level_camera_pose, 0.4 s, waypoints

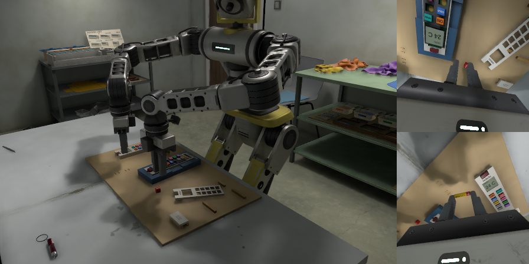R -264 462 1010, -1 100 0, -18 0 98, 36. L -126 465 850, 0 100 1, 67 1 -74, 20. Base. Camera 1250, -1 38 93, 100 2 0
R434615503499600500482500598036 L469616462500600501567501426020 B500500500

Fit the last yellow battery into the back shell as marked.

R465615503500600500453500588025 L467622456500600501542501409020
